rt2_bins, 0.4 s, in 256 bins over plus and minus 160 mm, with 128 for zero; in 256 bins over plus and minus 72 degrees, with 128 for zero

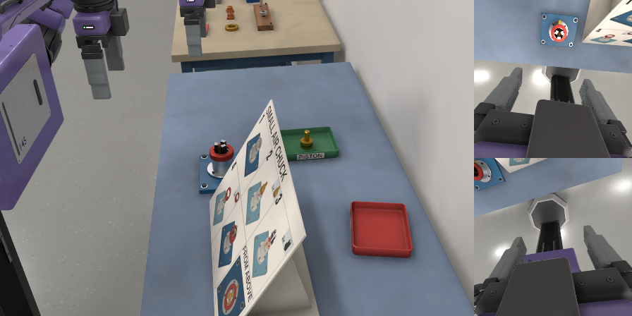R 347 -108 420, 0 0 -100, 0 -100 0, 94. L 462 190 354, 0 0 -100, 0 -100 0, 94. Base. Camera 622 -952 835, -6 82 -57, 100 4 -5

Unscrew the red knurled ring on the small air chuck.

0 129 129 128 128 128 128 0 128 128 128 128 128 128 0 140 128 126
